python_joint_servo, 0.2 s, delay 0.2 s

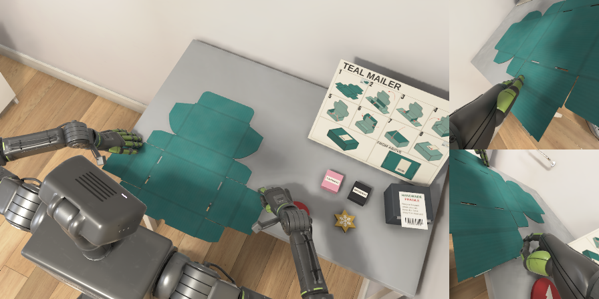R joints 13 70 -30 116 72 -43 -9, 417 -275 802, 7 6 -100, 76 64 9, 0, tips 33 78 94, 28 109 122, 6 40 64, -10 38 59, -22 37 55. L joints 19 71 -36 130 54 -65 27, 353 259 808, -15 6 -99, -89 42 17, 29, tips 55 -104 74, 26 -142 99, 5 -153 102, -18 -145 98, -40 -123 85. Torso joints 374. Base. Camera -119 -348 2136, 44 19 -88, 43 -90 1
right.servo_j([0.226, 1.223, -0.519, 2.019, 1.252, -0.750, -0.153])
right.gripper.move(0.000)
right.move_thumb(0.033, 0.078, 0.094)
right.move_index(0.028, 0.109, 0.122)
right.move_middle(0.006, 0.040, 0.064)
right.move_ring(-0.010, 0.038, 0.059)
right.move_little(-0.022, 0.037, 0.055)
left.servo_j([0.323, 1.236, -0.632, 2.274, 0.944, -1.127, 0.466])
left.gripper.move(0.029)
left.move_thumb(0.055, -0.104, 0.074)
left.move_index(0.026, -0.142, 0.099)
left.move_middle(0.005, -0.153, 0.102)
left.move_ring(-0.018, -0.145, 0.098)
left.move_little(-0.040, -0.123, 0.085)
torso.move(0.374)
base.move(0.000, 0.000, 0.000)

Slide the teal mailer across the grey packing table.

right.servo_j([0.266, 1.243, -0.494, 2.028, 1.332, -0.780, -0.196])
right.move_thumb(0.033, 0.079, 0.095)
right.move_index(0.029, 0.108, 0.122)
right.move_ring(-0.009, 0.037, 0.060)
left.servo_j([0.303, 1.266, -0.615, 2.358, 0.899, -1.018, 0.396])
left.gripper.move(0.026)
left.move_thumb(0.055, -0.103, 0.075)
left.move_index(0.026, -0.140, 0.100)
left.move_ring(-0.018, -0.145, 0.097)
